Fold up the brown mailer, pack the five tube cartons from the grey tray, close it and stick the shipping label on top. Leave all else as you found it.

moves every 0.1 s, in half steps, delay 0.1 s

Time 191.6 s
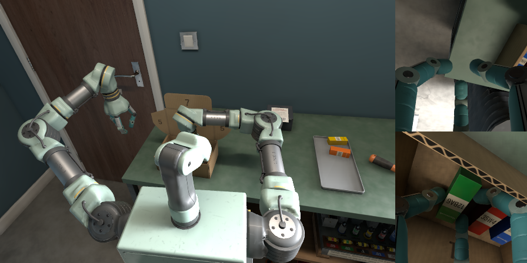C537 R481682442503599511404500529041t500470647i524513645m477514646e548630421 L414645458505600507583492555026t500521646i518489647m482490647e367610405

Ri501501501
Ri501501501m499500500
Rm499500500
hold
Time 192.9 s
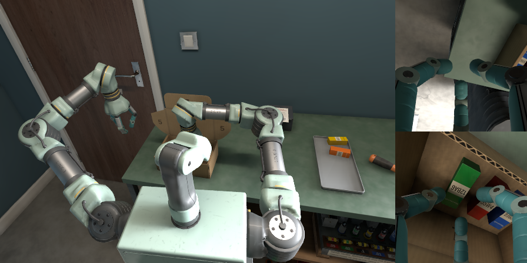C537 R482669442503599512404500529049t500467647i528516646m472516646e548621419 L415645458505600507583492555026t500521646i518489647m482490647e367610405

R561414478498486500500m498501500
R591446470498472498500
R612476465496466497500
R618490461496464497500
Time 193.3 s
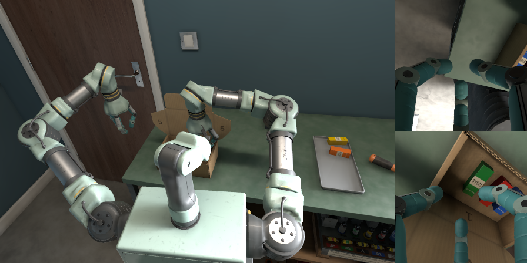C537 R496657437503599511401501515051t500466647i529517646m471517647e562612414 L415645458505600507583492555026t500521646i518489647m482490647e367610405

R620496460496466499500
R620498460498466500500
R622498466496466497500
R623500474496466497500
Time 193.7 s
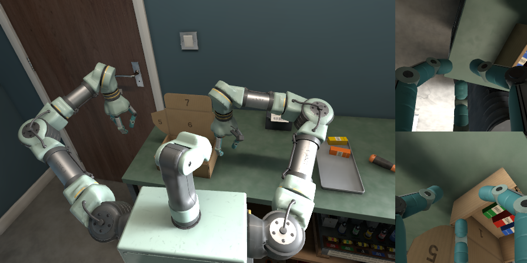C537 R515657431501599510400501496051t500466647i529517646m471517647e578613407 L415645458505600507583492555026t500521646i518489647m482490647e367610405

R623500488496466497500
R625502499496464497500
R626502509496462497500
R625504513496462497500
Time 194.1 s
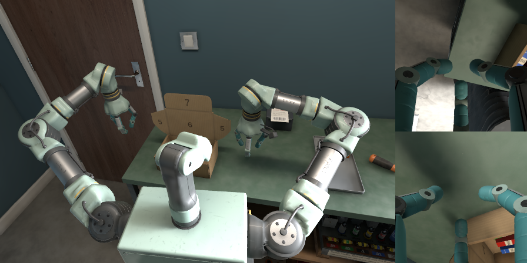C537 R538658429500600508404502473051t500466647i529517646m471517647e597614394 L415645458505600507583492555026t500521646i518489647m482490647e367610405

R625504515498464498500
R623504513498464498500
R623502515498462498500
R623502515496462497500
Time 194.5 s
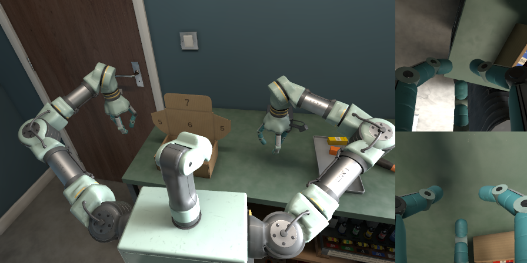C537 R561659432499600506412502452051t500466647i529517646m471517647e609615381 L415645458505600507583492555026t500521646i518489647m482490647e367610405

R623502515496462497500
R623502515496462497500
R623502515498462498500
R623504515499462496500
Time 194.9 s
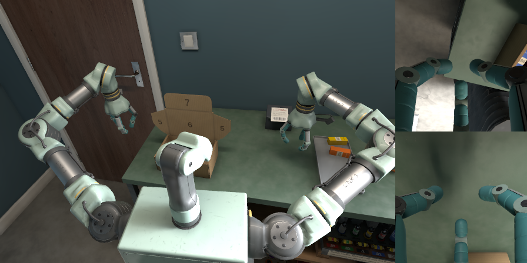C537 R587660435498600503429501430051t500466647i529517646m471517647e615616370 L415645458505600507583492555026t500521646i518489647m482490647e367610405

R623506515499464496500
R623508515498464498500
R621514514498468498500
R619522512498470498500
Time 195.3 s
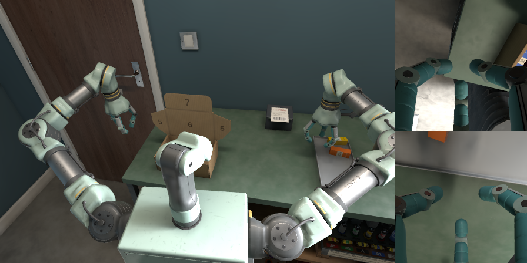C537 R610662438499600501446500416051t500466647i529517646m471517647e616616368 L415645458505600507583492555026t500521646i518489647m482490647e367610405

R617530514498474498500
R611530513498478498500
R574520508500486498500
R534508503
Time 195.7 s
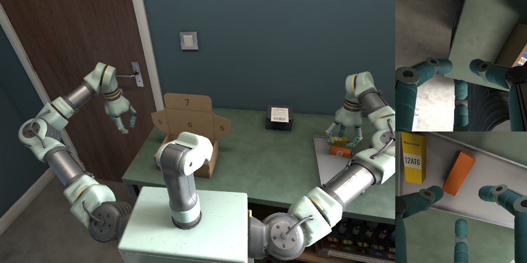C537 R630667441499600499458499409051t500466647i529517646m471517647e615618372 L415645458505600507583492555026t500521646i518489647m482490647e367610405

hold
hold
R496496497500500498500
hold
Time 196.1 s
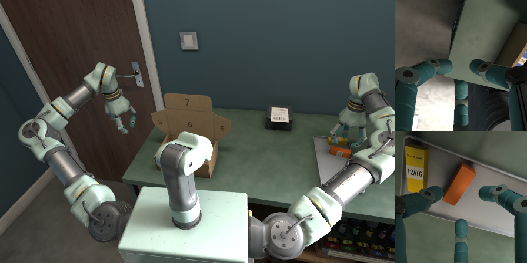C537 R631668441500600500459500409051t500466647i529517646m471517647e615618372 L415645457505600507583492555026t500521646i518489647m482490647e367610405

hold
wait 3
R496498497
hold
hold
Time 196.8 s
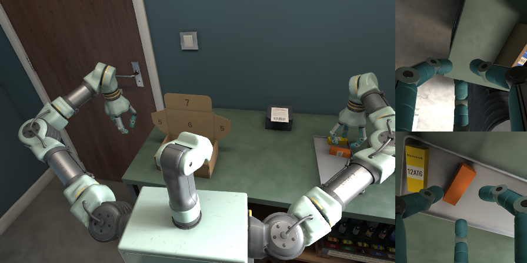C537 R631668441500600500459500409051t500466647i529517646m471517647e615618372 L415645458505600507583492555026t500521646i518489647m482490647e367610405

hold
R496526499
R494556499500502500500
R494572499
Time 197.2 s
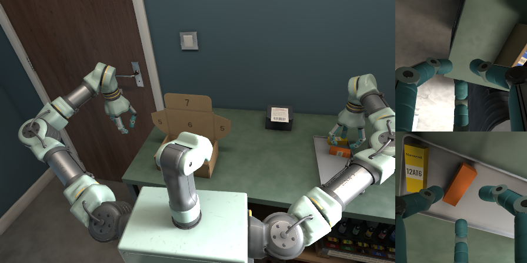C537 R630670441500600500459500409051t500466647i529517646m471517647e615619372 L415645458505600507583492555026t500521646i518489647m482490647e367610405

R496564499
R498540498
hold
hold
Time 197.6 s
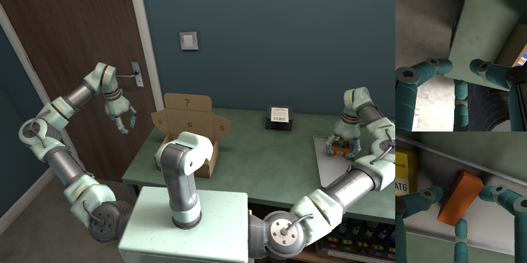C537 R630681441500600500458500409051t500466647i529517646m471517647e617625371 L415645458505600507583492555026t500521646i518489647m482490647e367610405

Rt500504500i497498500m503498500
Rt500505500i496498500m504497500
Rt500505500i496498500
Rt500505500i496498500m504498500
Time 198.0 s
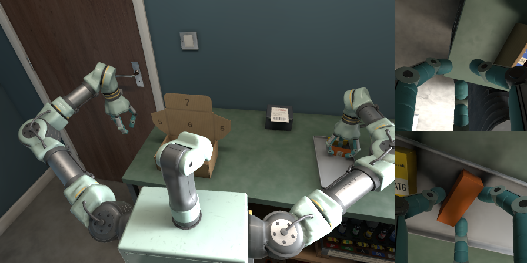C537 R630681441500600500458500409045t500470647i526515646m473515647e618626371 L415645458505600507583492555026t500521646i518489647m482490647e367610405

Rt500505500i496498500m504498500
Rt500505500i496497500m504498500
Rt500500499i496497500m504497500
Rt500499500i501500500m504497500
Rm505497500
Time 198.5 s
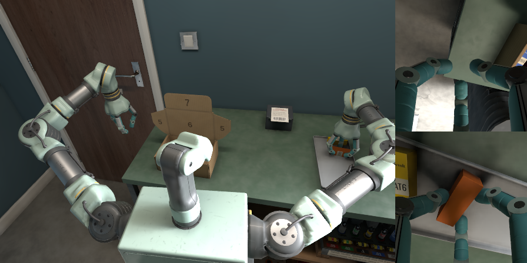C537 R630681441500600500458500409036t500473647i522513647m478513647e618626371 L415645458505600507583492555026t500521646i518489647m482490647e367610405

Rt500503499i497498499m502499499
Rt500508497i492495497m505497497
Rt500511496i488493495m508494495
Rm509493496
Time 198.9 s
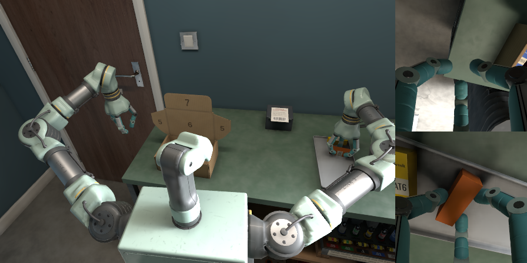C537 R630681441500600500458500409032t500474646i520512646m481513646e618626371 L415645458505600507583492555026t500521646i518489647m482490647e367610405

Ri493494497m507493497
Rt500510497i496493498
Rt500509497m504493497
hold
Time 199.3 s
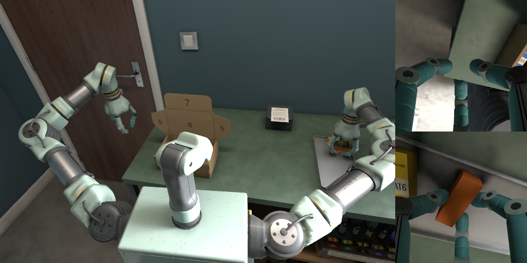C537 R630681441500600500458500409029t500474646i517512645m483512645e618626371 L415645458505600507583492555026t500521646i518489647m482490647e367610405

Ri493494497m507495497
hold
hold
L498498498
Rm504494498 L496498497
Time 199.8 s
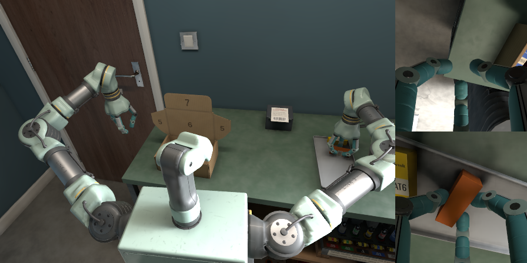C537 R630681441500600500458500409027t500474646i516512645m485512645e618626371 L415645458505600507583492555026t500521646i518489647m482490647e367610405

hold
Rm505494497
hold
hold
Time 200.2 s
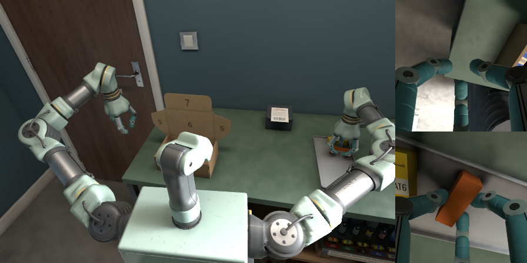C537 R630681441500600500458500409027t500474646i515512645m485511645e618626371 L415645458505600507583492555026t500521646i518489647m482490647e367610405

R498452498
R494406497
R476378495502498500500 L498498498
R451390489
